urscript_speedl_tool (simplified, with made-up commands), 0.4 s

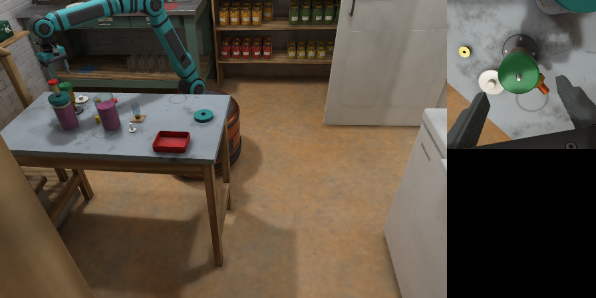R -810 669 1461, 0 100 0, -57 0 -82, 76. Base. Camera 1674, -4 62 78, 100 6 0

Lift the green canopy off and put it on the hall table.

speedl(in_tool([0.007, -0.004, 0.116, 0.00, 0.00, 0.00]), a=5)
rq_move(78)
set_base([0.000, 0.000, 0.000])
